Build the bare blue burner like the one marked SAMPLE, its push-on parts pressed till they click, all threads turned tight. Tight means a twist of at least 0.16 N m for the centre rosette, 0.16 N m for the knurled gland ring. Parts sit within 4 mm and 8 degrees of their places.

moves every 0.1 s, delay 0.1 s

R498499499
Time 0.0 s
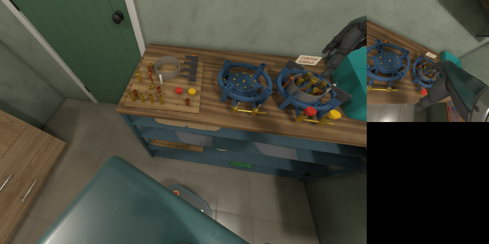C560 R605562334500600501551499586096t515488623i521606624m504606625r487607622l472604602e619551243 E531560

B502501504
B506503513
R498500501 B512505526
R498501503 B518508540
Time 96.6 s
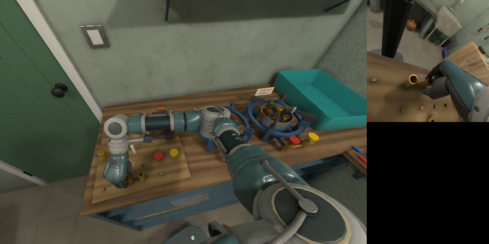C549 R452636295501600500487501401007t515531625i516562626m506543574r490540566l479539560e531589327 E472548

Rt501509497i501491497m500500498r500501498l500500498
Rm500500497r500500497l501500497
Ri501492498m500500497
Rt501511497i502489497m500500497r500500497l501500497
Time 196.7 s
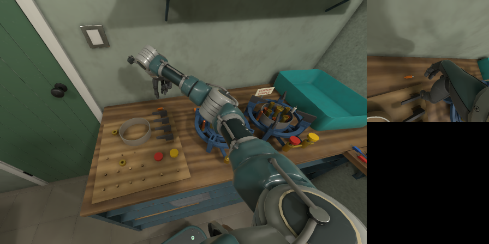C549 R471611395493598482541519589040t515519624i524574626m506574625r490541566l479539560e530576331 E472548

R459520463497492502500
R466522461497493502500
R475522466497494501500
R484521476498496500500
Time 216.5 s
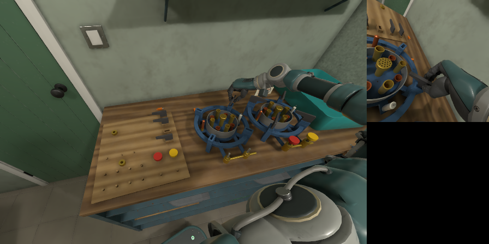C549 R566611387490598517420482557003t515536624i524553625m506555625r490543556l478542551e613551290 E472548

R500500495
R499500496499500500500
R499500497497500498500
R498500499494499497500
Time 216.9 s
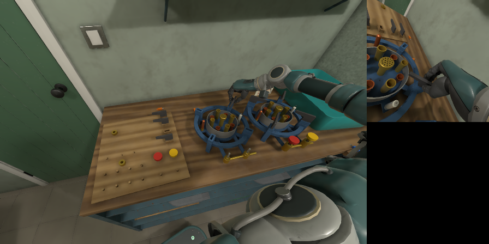C549 R567612386490598517420483557003t515536624i524553625m506555625r490543556l478542551e613550289 E472548

R497502502491499496500
R497503504490500495500
R497504503491500495500m500496498
R498502503493500497500
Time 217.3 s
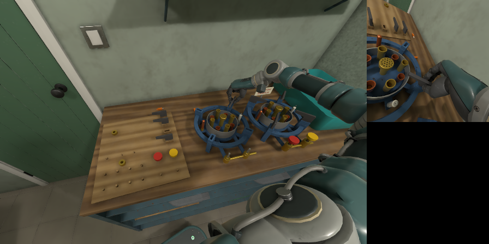C549 R566613386496600505418494557004t515536624i524553625m506555625r490543556l478542551e611556294 E472548

R499502501496500499500
R499503500
R499504499
R499503499500500500500
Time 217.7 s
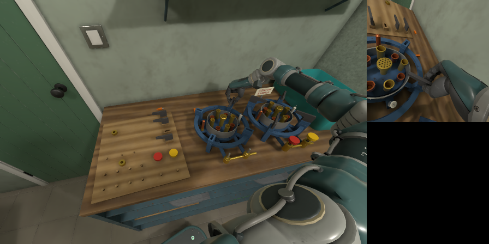C549 R566615387499600498418500558004t515536624i524553625m506555625r490543556l478542551e608560298 E472548

R499501499
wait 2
Rt502510497i498493497m500497499
Rt501503499i499498499m500499499
R500498498t500499500i500501500m500501500
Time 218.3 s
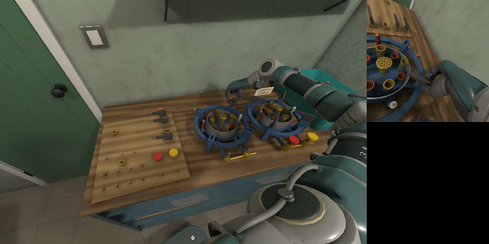C549 R566615388499600498418500558004t515536624i524553625m507555625r490543556l478542551e608561298 E472548

R500496498t500499500i500501500m500501500
R499491499t500498500i500502500m500502500
R499486498t500498500i500502500m500503500
R499482498t500494500i500508500m500507500r500499502l500499501
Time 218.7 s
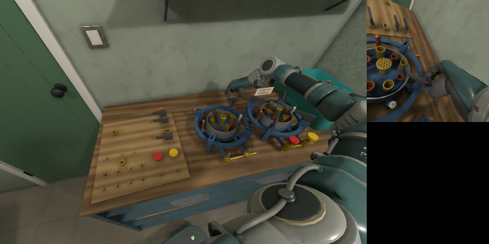C549 R566613388499600498418500558008t515533624i524555625m507557625r490543556l478542551e608561298 E472548

R497481498t500493500i500510500m500509500r500498504l500498504
R486482496500503500500t500496500i500509500r500499503l501497504
R472484493500506500500r500499506l501499505
R456489490500510499500r500499505
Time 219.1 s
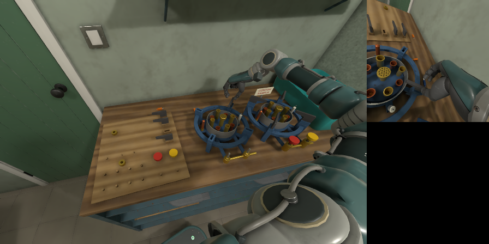C549 R562606387499600498420500560024t515527624i524565625m507566625r490541559l478539554e608559298 E472548

R444495489501513499500r500500504l500500503
R437500488501514500500r500500502
R436503487500515500500r500500502l500500502e486513517
R437506486500515500500e481515521
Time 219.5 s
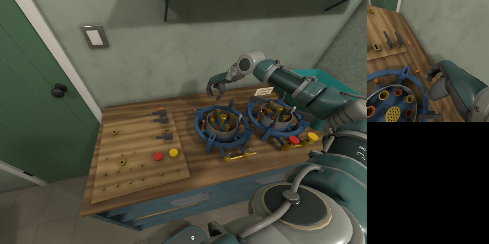C549 R538604382500600499433501574024t515527624i524566625m507567625r490541564l478539558e606562301 E472548

R437507487501515500500e475518525
R437510487500515500500r500500501l501499501
R438512487500515500500
R439515487500514500500
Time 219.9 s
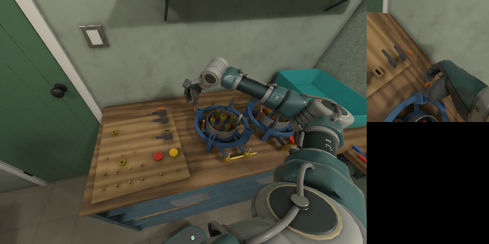C549 R511608377500600499451501587024t515527624i524566625m507567625r490540566l479539559e595570312 E472548

R440518487501514500500
R446521488501513499500
R454523490501511499500
R469523493500507500500
